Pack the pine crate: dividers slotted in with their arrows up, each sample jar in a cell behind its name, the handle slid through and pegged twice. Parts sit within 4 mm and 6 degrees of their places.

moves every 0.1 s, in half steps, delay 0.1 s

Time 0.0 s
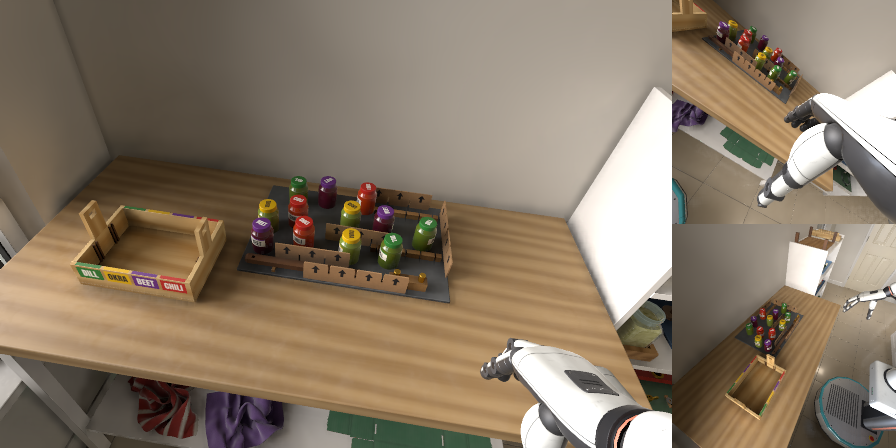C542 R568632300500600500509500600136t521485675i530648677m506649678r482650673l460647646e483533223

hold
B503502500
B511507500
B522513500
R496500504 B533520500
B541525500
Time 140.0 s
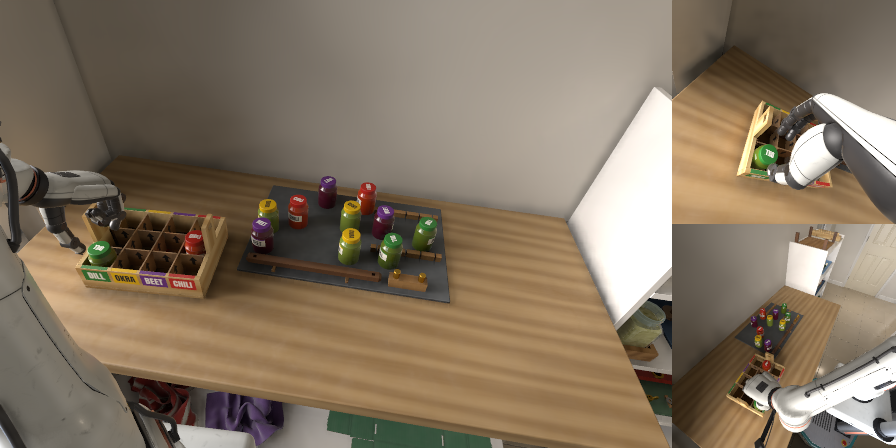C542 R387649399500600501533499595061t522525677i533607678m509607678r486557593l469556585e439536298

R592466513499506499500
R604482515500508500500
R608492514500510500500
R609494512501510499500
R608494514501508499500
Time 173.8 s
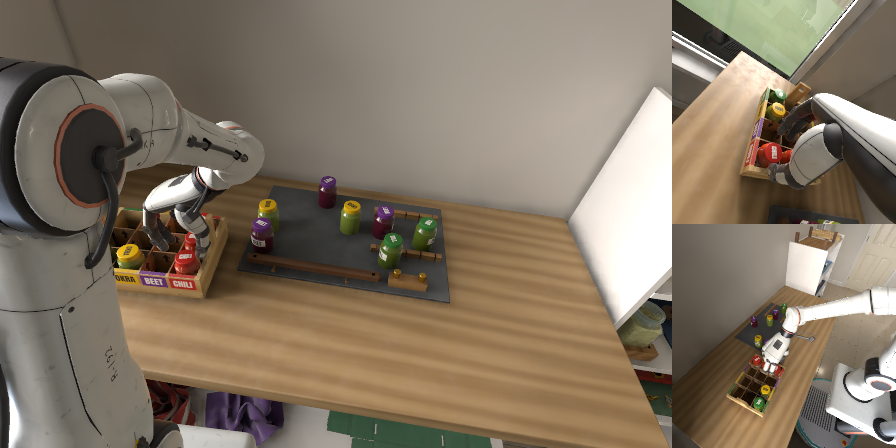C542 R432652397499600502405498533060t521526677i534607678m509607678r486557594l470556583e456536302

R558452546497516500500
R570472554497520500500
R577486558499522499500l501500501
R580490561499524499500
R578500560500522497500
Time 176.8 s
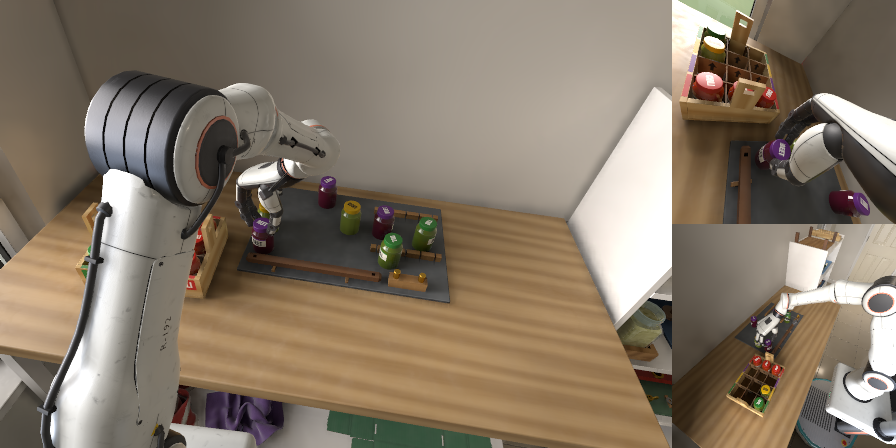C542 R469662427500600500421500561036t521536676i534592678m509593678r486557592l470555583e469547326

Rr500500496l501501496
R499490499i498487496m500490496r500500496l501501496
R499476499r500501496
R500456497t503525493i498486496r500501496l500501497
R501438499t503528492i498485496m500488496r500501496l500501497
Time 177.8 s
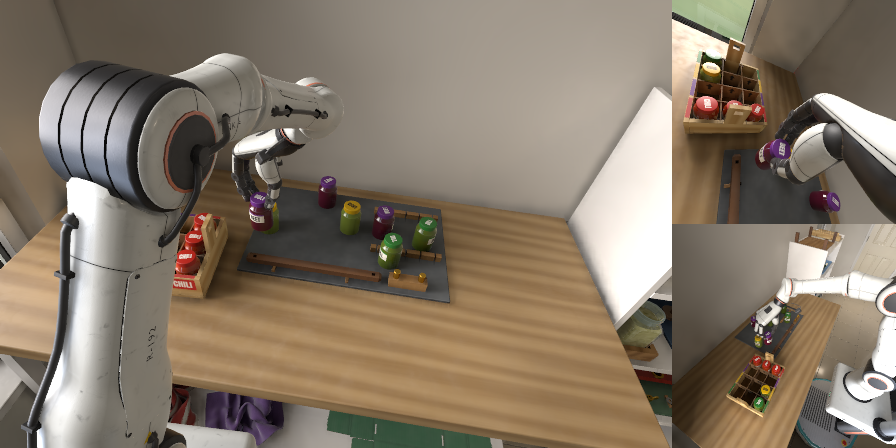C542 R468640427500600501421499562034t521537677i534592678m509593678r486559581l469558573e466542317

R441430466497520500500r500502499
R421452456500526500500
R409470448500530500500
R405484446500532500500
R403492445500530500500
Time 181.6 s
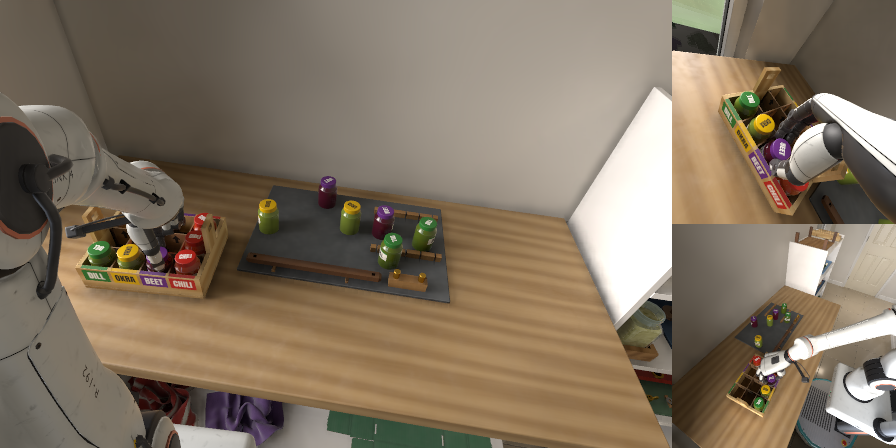C542 R416662397499600501456498590040t521534677i534596679m509596678r486561579l469559572e451534290

Rt500494500i500509499r500498509l501497508
Rr500498507l501498507
Rr500500505l500500504
Rr500500503l500500502
R501488499r500500503l501500502
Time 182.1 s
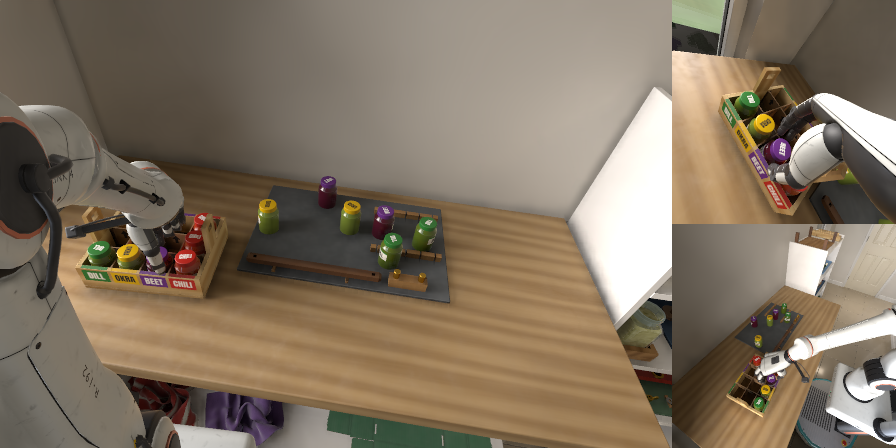C542 R416662397499600501456498590060t521526677i534608678m509607678r486558590l469556582e451534290

R500468500
R503446491r500499502l501500502
R508430477i500499500
R526432484500502500500
R553444508499504499500
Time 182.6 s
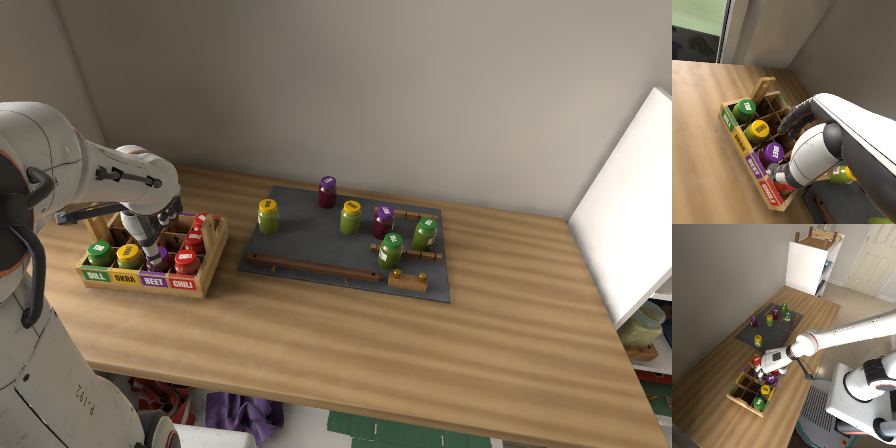C542 R416652395498600502456498590060t521526677i534608678m509607678r486557594l470556584e453533281

R572464537497506500500
R581482557497508500500
R584494568499510499500
R584496568499510499500
R584494568501510499500
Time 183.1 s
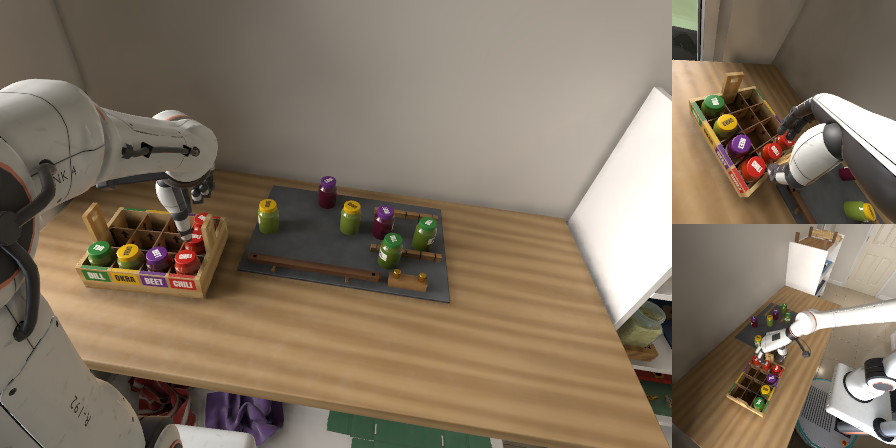C542 R434643406498600501461498592060t521526677i534607678m509607678r486557594l470556585e453533284

R584494568501510499500
R583494567501510499500
R584496568501510499500
R583494567501510499500
R583494567503510497500
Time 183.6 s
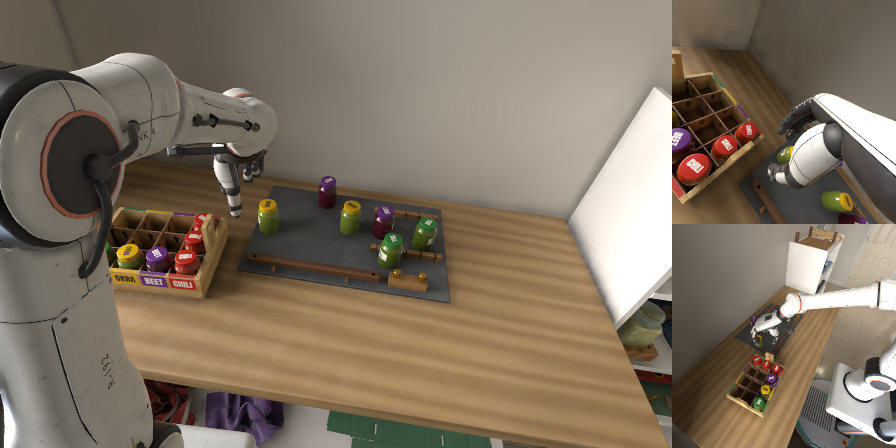C542 R457642425498600500470499595060t521526677i534607678m509607678r486557594l470556585e457536302

R583494567503510497500
R581494568501510499500
R581492568501510499500
R583492567503510497500
R581494565503510497500
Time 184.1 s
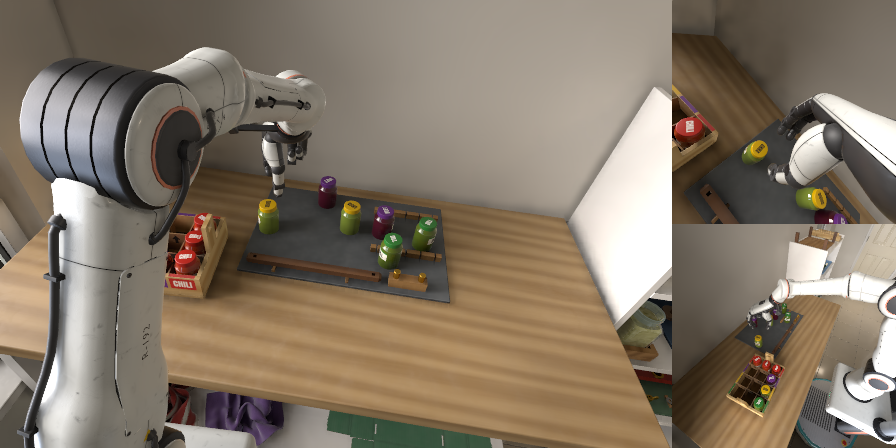C542 R479640445498600499478500598060t521526677i534607678m509607678r486557594l470556585e465543320

R580496567503510497500
R577508570503508497500
R573524568504506498500
R561544563503506500500
R548558556
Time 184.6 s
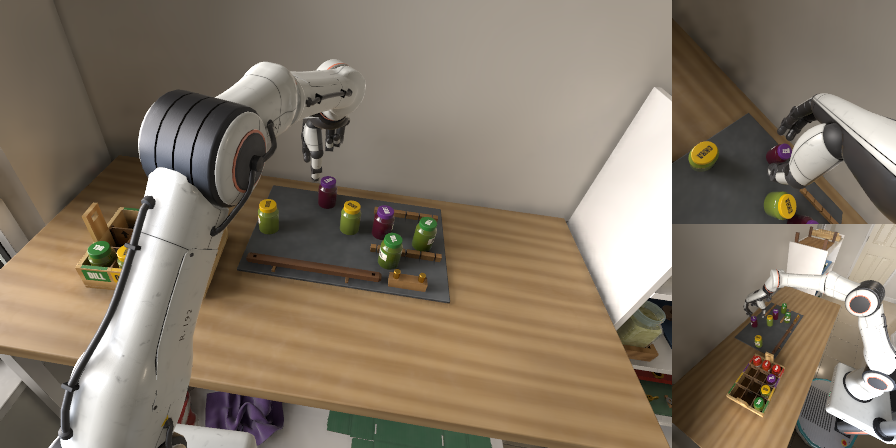C542 R500642464499600499486501599060t521526677i534607678m509607678r486557594l470556585e475557337

R534560546
R522550532
R510530518
R502512507
hold
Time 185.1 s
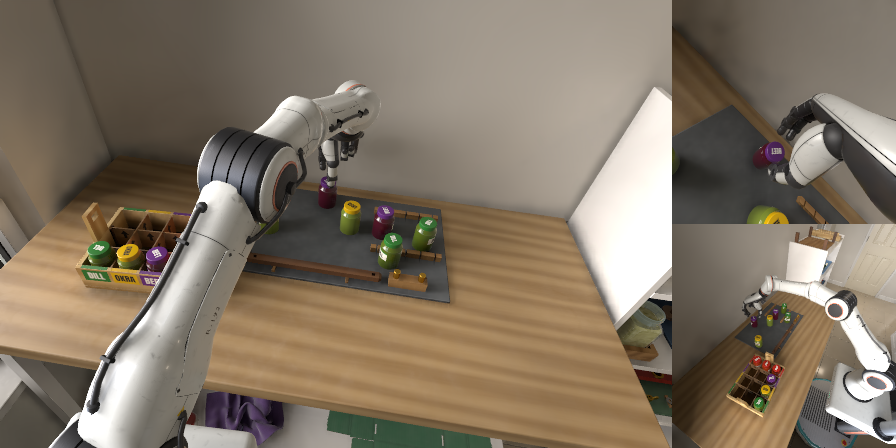C542 R509656475499600499487501599060t521526677i534607678m509607678r486557594l470556585e481572349

hold
hold
hold
hold
R497496497
hold
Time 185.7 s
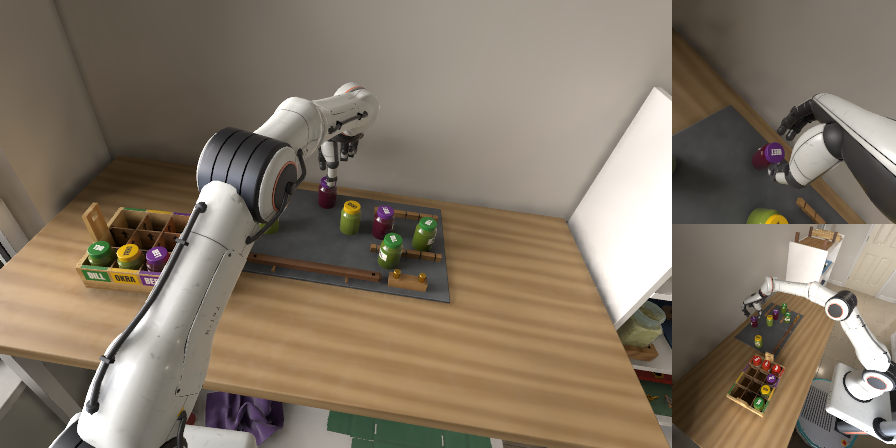C542 R509656475499600500487500599060t521526677i534607678m509607678r486557594l470556585e481572349

hold
hold
R499510499t500503500i500498500m500497500
R499522499t500505500i500495500m500495500
R500528497t500505500m500495500
R500524497t500505500i500496500m500495500
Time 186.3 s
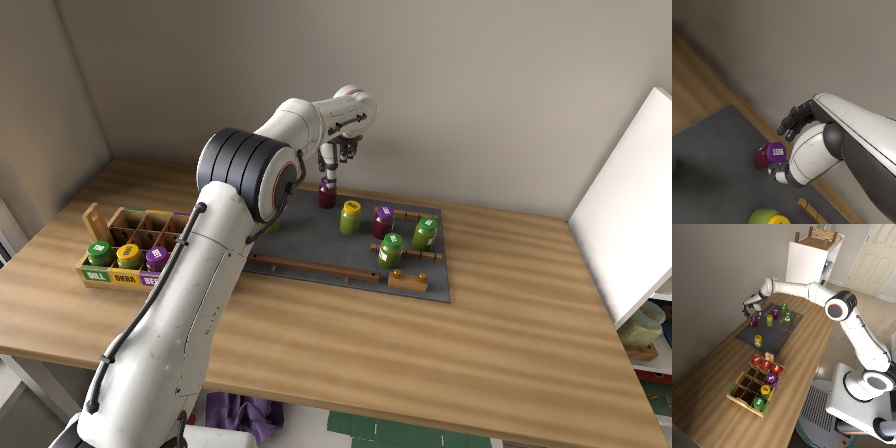C542 R509659475499600500487500599055t521528677i534604678m509605678r486557594l470556585e481573349

R500512497t500504500i500496500m500495500
Rt500504500i500496500m500495500
Rt500505500i500496500m500495500
Rt500505500i500496500m500495500
Rt500500499i500496500m500495500
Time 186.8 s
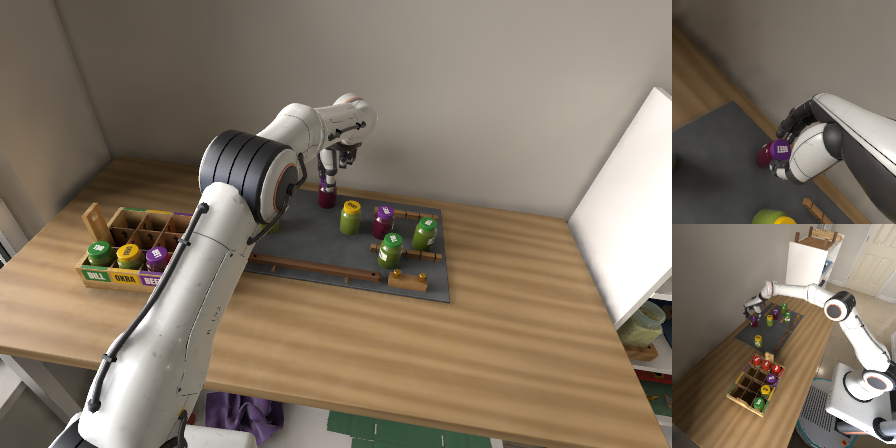C542 R509662475499600500487500599041t521535677i534598678m508596678r486557594l470556585e481573350

Ri500496500m500500499
Ri500496500
Ri500496500
Rt500505500i499499500m500497500
R500496497t501514498i499495499m500493499r500500496l500500497
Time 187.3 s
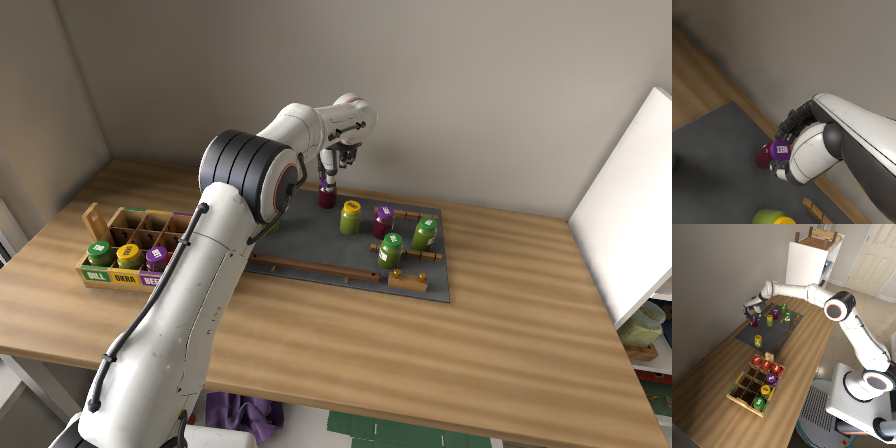C542 R509662475499600500487500599039t521534676i534593678m508596677r486557594l470556585e481573350

R500484497t502520495i498492497m500490497l501500496
R500468500t502518496r500500496
R500446500t501520495i499489497m500489496r500500496l501501496
R496432496t501523494i499487497m500487496r500500496
R488420489500498500500t501525493i498486496m500486495r500501496l500501497
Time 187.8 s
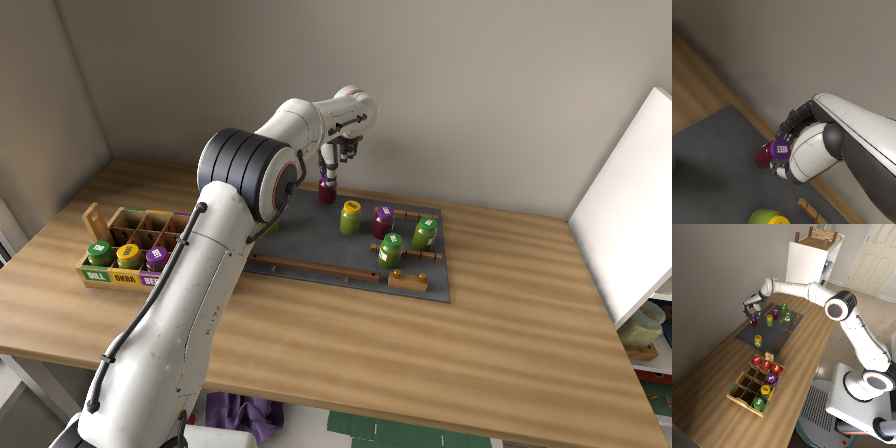C542 R509656476499600500487500599035t522537676i534593678m509594678r486557589l470556580e481572349

R477414484500496500500t502527493r500501496l500501497
R455426469500490500500m499486495r500501496l500501497
R431446454499486499500r499501496l500501497
R415468445499482499500
R410484441499480501500t502527492r499502498l500501498
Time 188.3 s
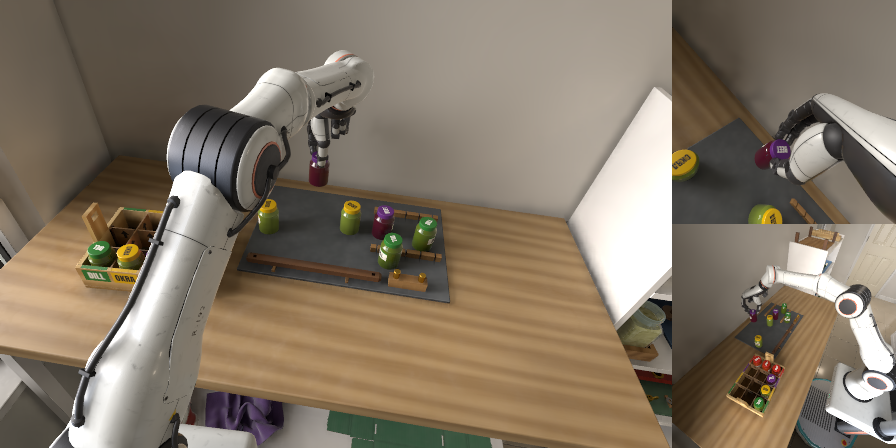C542 R499638469500600501481499598034t522537676i534592678m509593678r486558582l470558575e475560340

R409494439497480503500
R408492438499480501500
R409492439499478501500r500502499l500500499
R410492438497478500500
R409494439496480502500
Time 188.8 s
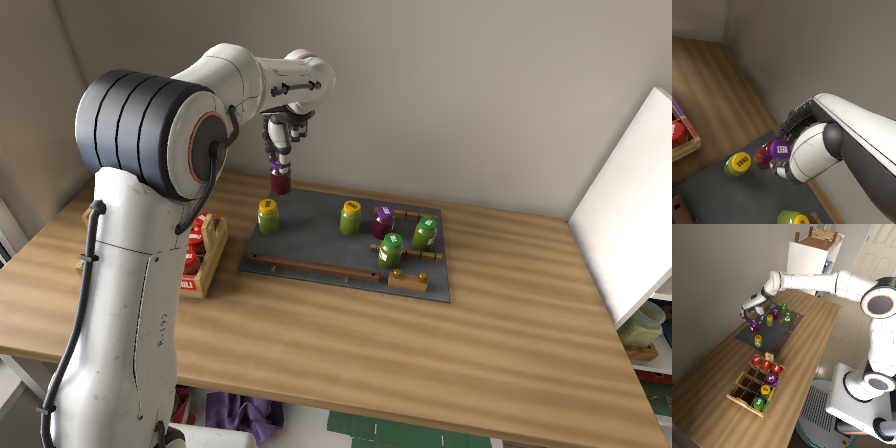C542 R475635453500600502463498593034t522537676i534592678m508593678r486560580l469559573e466547326

R408492438497480503500
R408492438497480503500
R409492439497480503500
R409492439499480501500
R409494439499480501500
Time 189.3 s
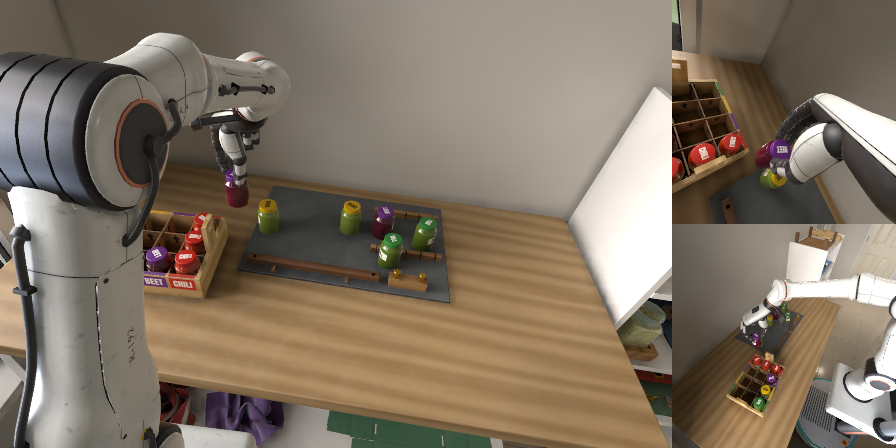C542 R451634436500600501447499585034t522537676i534592678m508593678r486561580l468559572e458539312

R409500439497482503500
R410508441496486502500
R415516442497490500500
R420518444499494501500
R439518457
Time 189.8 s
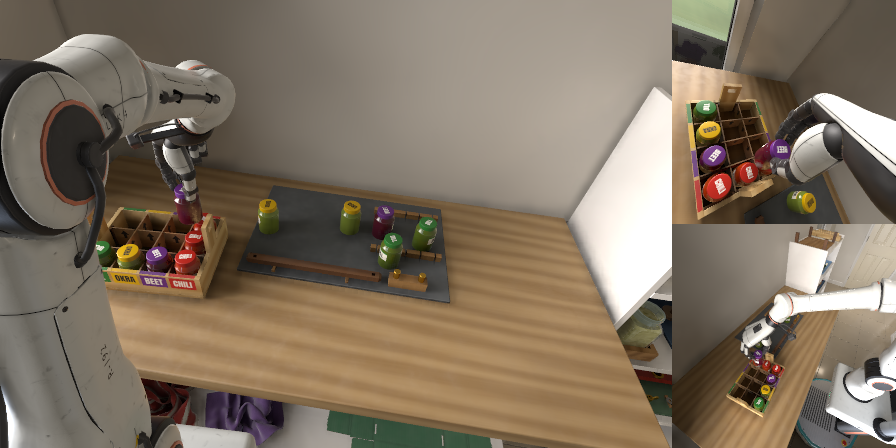C542 R426635420501600500435500576034t522537676i534592678m508593678r486561580l468559572e453536301

R459514470
R481506485
R496500493
R501496499
hold
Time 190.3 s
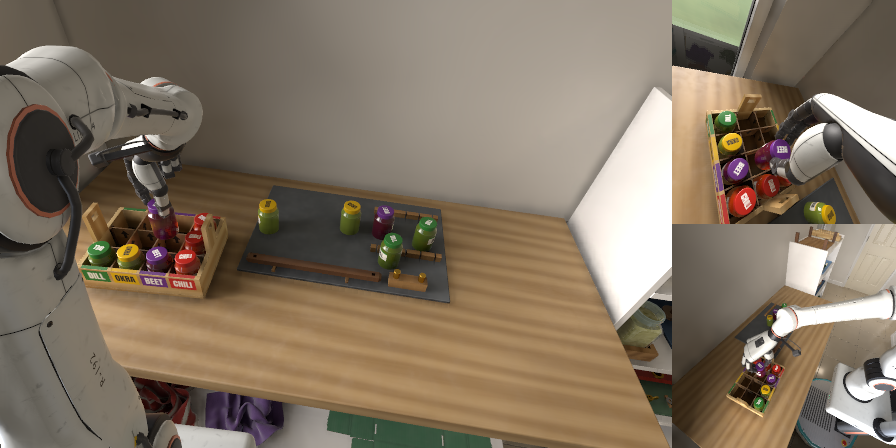C542 R417639413500600500434500575034t522537676i534592678m508593678r486561580l468559572e451535296

hold
hold
Rt501527492
R504496498
hold
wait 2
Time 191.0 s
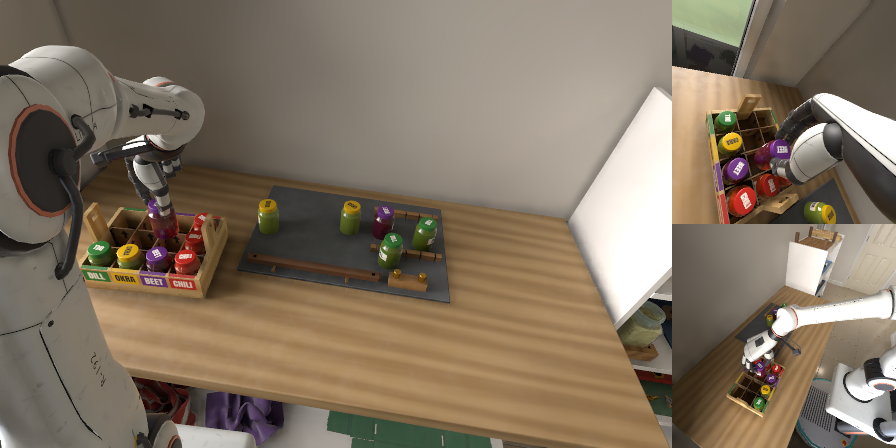C542 R417639413500600500434500575034t521537676i534592678m508593678r486561580l468559572e452535296

R500514497501500499500
R500530497
R500538497501500499500
R500536497504500498500
R500540497
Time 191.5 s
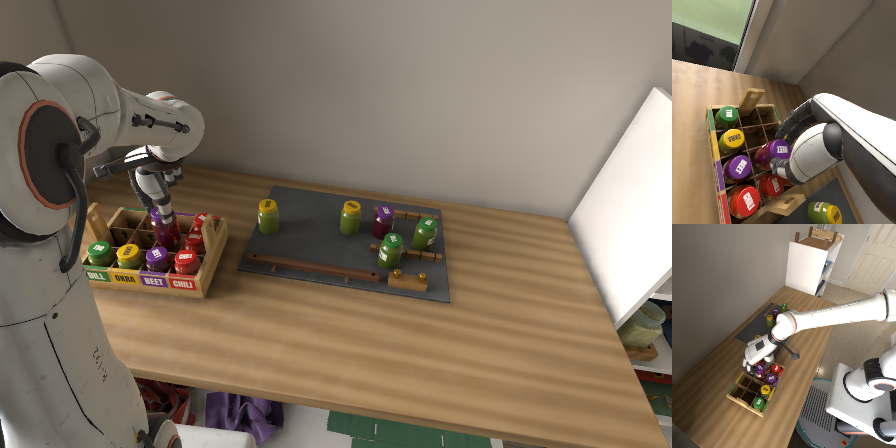C542 R417646413501600501434500575034t521537676i534592678m508593678r486561580l468559572e451535298

R500542497
R501550499
R501552499
R503542497
R503526497
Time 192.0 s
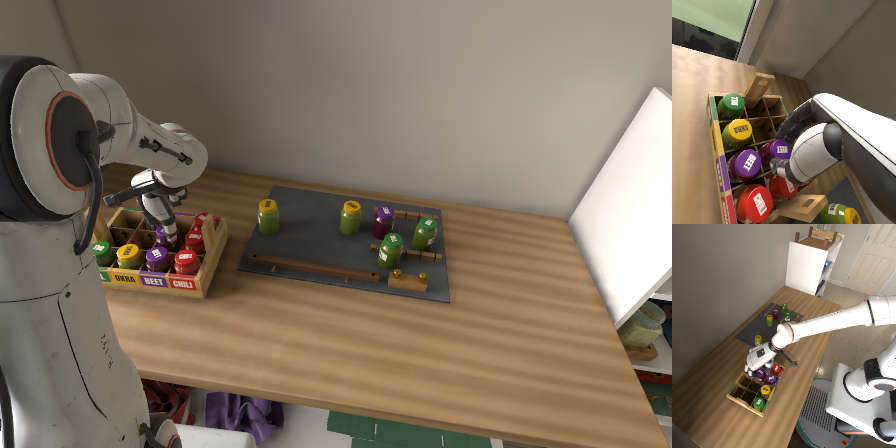C542 R417659413501600502434500575034t521537676i534592678m508593678r486561580l468559572e451537305

R503510497
R500500497
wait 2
R501500499t501520495i499491498m500489496
Rt500507499i500497500m500496499
Rt500499500i500501500m500501500
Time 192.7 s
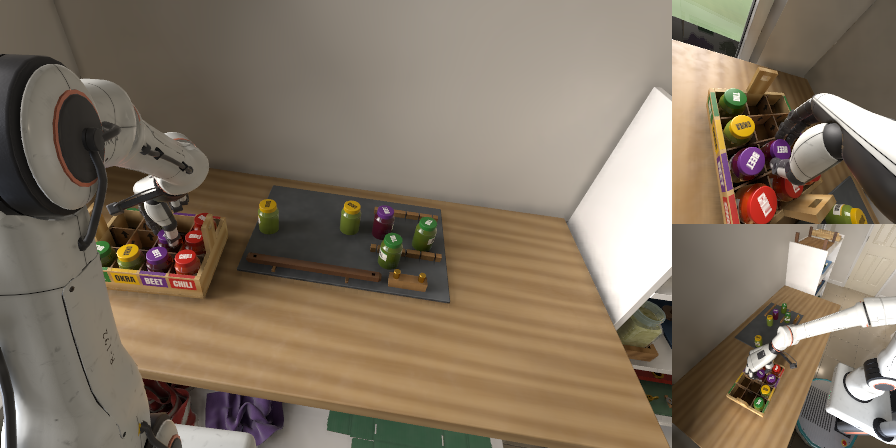C542 R417662413501600502434499575036t521536677i534592678m508594678r486561580l468559572e450537307

Rt500499500i500501500m500501500
Rt500499500i500502500m500502500
Rt500498500i500502500m500502500
Rt500495500i499507500m500507500r500499502l500499502
Rt500490500i500512500m500511500r500500505
Rt500493500r500499506l501497507
Ri500506500r500495506l501499504
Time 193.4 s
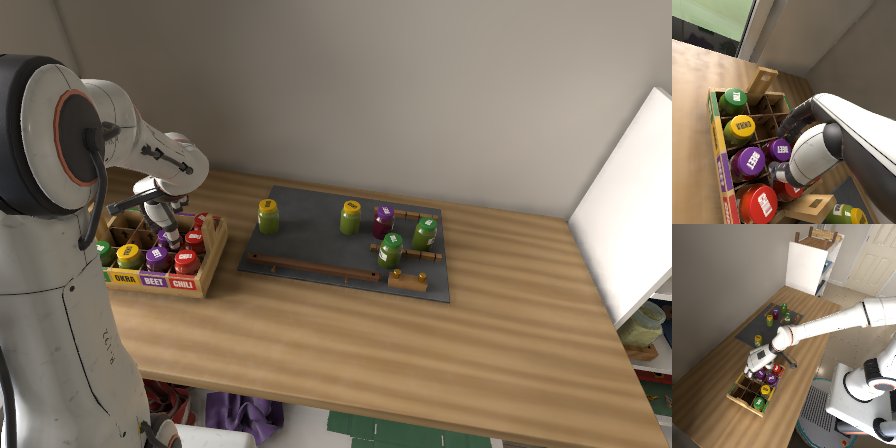C542 R417662413501600502434499575055t521527677i534603678m508604678r486560583l468558574e450537307

Rr500496506l501498507
Rr500499507l501499506
R501494499l501499505
R501478499
R501460499r500500501
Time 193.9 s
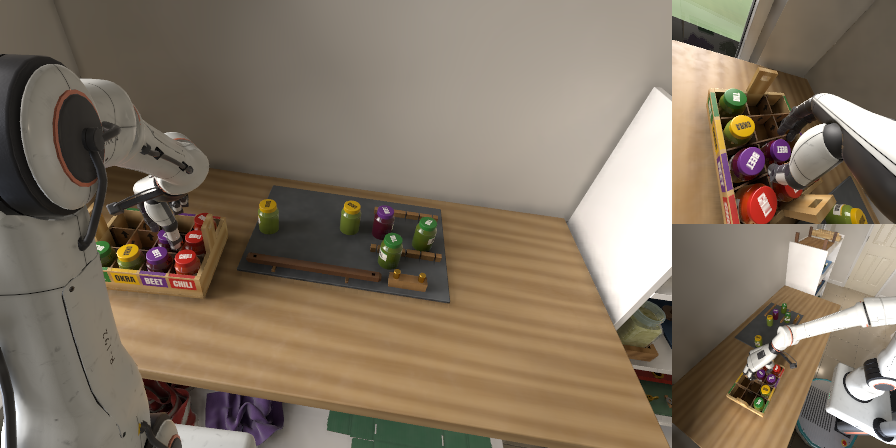C542 R417661413501600502434499575060t521525677i534607678m509607678r486557593l470555584e450537307

R507440501
R516430507
R537434519499502501500
R559444531
R576464541497504500500
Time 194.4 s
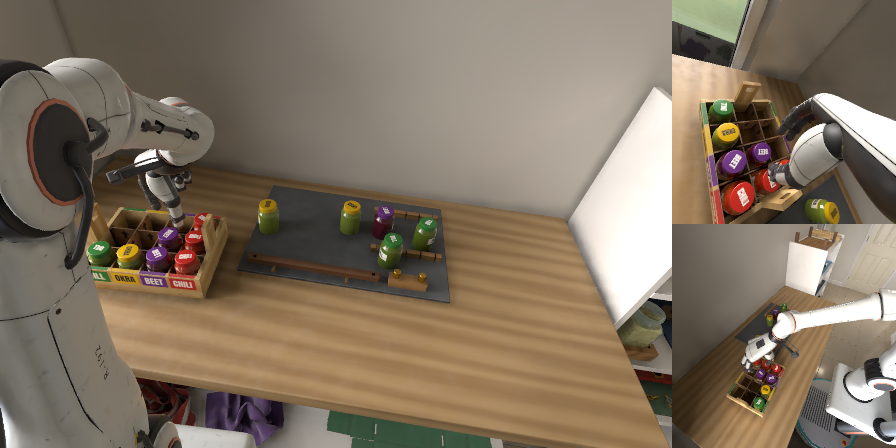C542 R422645416501600502435499576060t521525677i534607678m508607678r486557594l470555584e452536300

R586480548497506500500
R588488550
R586490548499504501500
R586498548500506500500
R586508548
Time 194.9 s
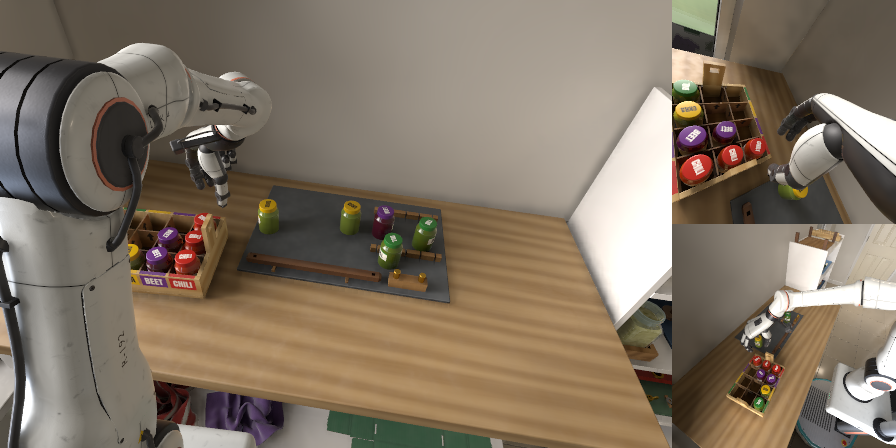C542 R445640430499600500438499578060t521525677i534607678m508607678r486557594l470555584e456538310

R583524546500502500500
R576538541500502500500
R568550536
R555552529501502499500
R542546523
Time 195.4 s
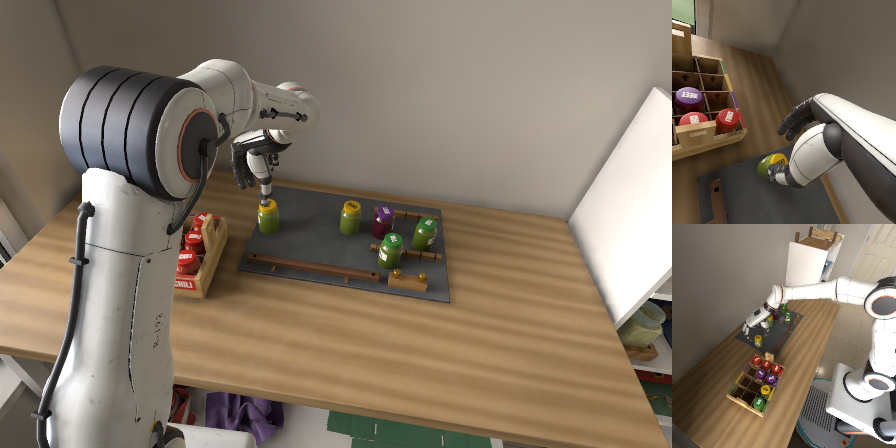C542 R465650442499600499439500580060t521525677i534607678m508607678r486557594l470555584e465546325

R529532516
R513516507
R503502500
hold
hold
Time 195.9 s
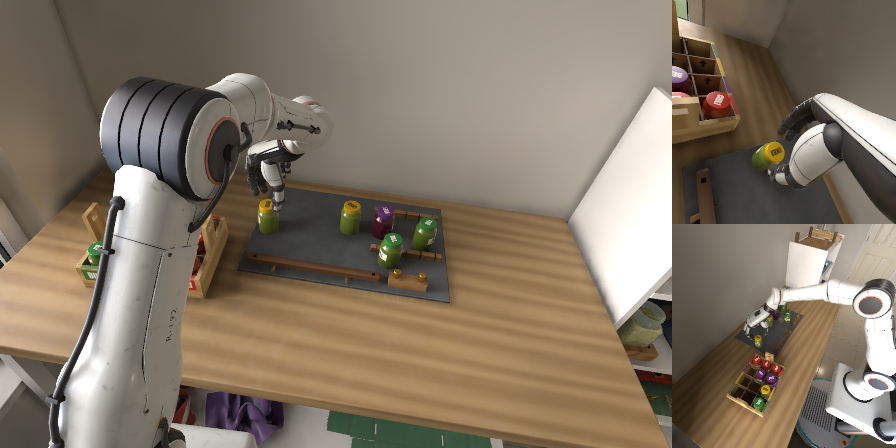C542 R470656445499600500440500580060t521525677i534607678m508607678r486557594l470555584e468551331

hold
hold
hold
R499498499
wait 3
R500510497t500505500i500494500m500494500
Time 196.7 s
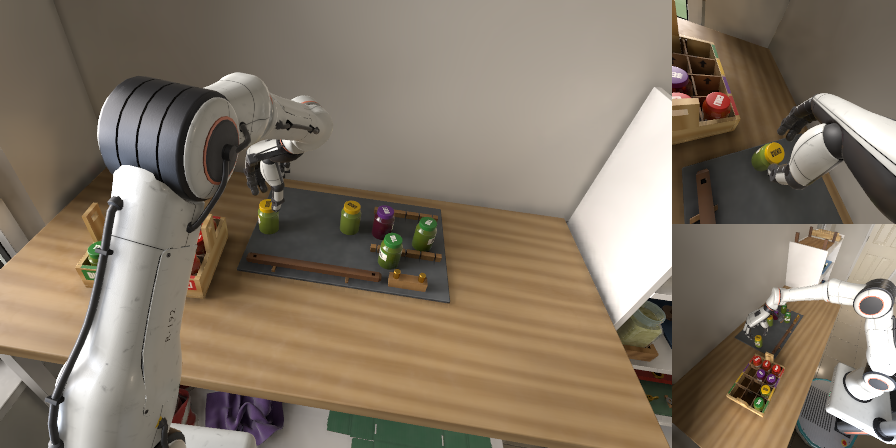C542 R470656445500600500440500580060t521525677i534607678m508607678r486557594l470555584e468551331

R500522497
R500528497t500505500i500494500m500494500
R500524497t500504500i500494500m500494500
R500514497t500504500i500494500m500494500
Rt500504500i500494500m501494500
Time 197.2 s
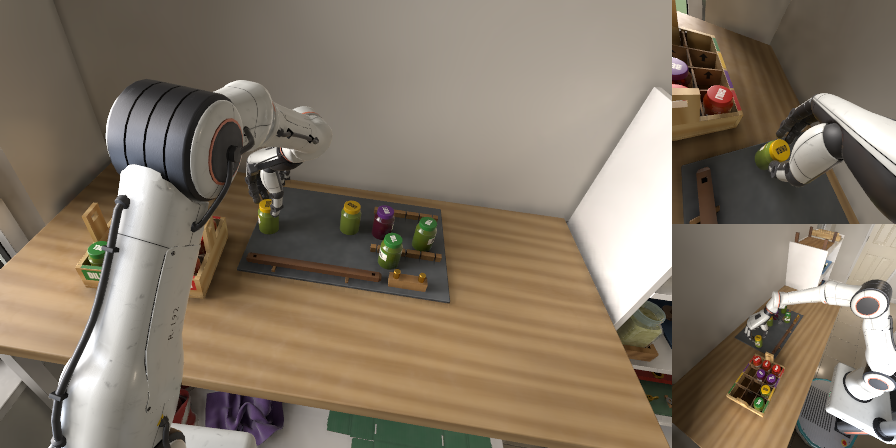C542 R470662445500600500440500580045t521532677i534598678m508598678r486557594l470555584e469552333

Rt500505500i500494500m501494500
Rt500505500i500494500m500499500
Rt500501500i500498500m500498499
Rt501511497i499495498m499493497r500500498l500500499
Rt502521495i498490497m499489496r500500496l501501496
Rr500500496
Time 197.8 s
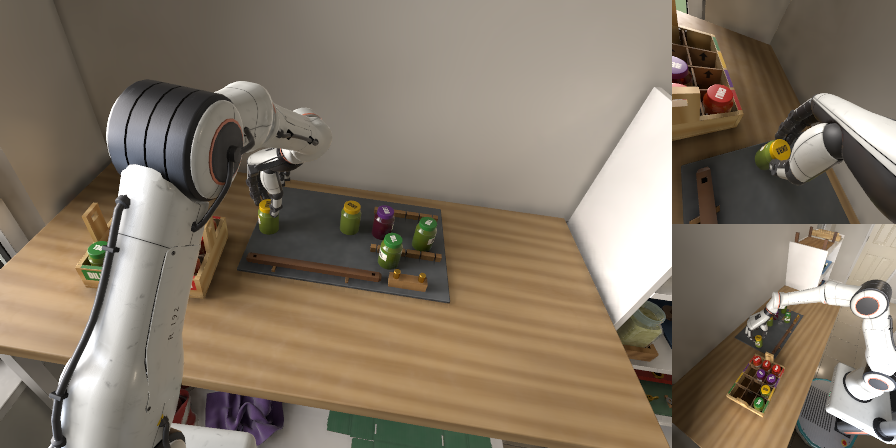C542 R470662445500600500440500580037t521535677i534592678m509593678r486557593l470555584e469552333

Rt501521495i499490497m500489496r500500496l501501496
R500494500r500500496l501501497
R500482500i499489497r500501496l501501497
R500466497t502523494i498489497m500488496r500501496l500501497
R500448497t502526493i498488496m499487495r500501496l500501497
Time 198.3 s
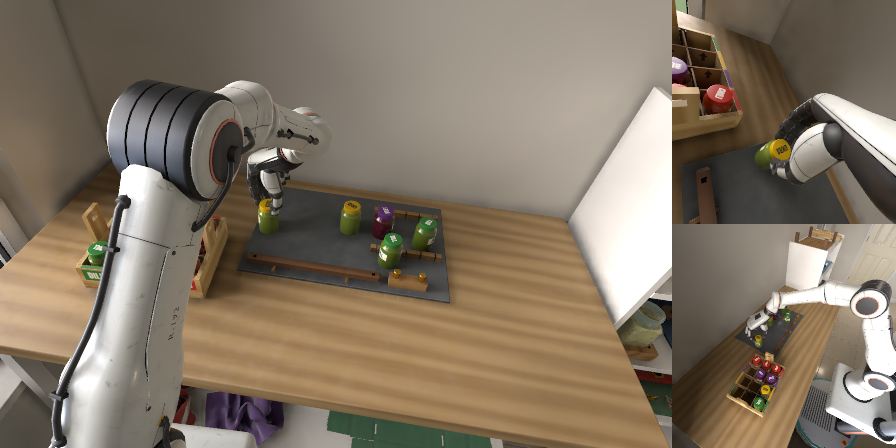C542 R470661445500600500440500580035t521536677i534591678m509593678r486557586l470557578e469552333

R497432497t503528492i498487496m499486495r500501496l500501497
R489420495r499501497l500501497
R476416488r499501497
R451426476500498500500
R427444467500496500500t502528492i498486496r500502499
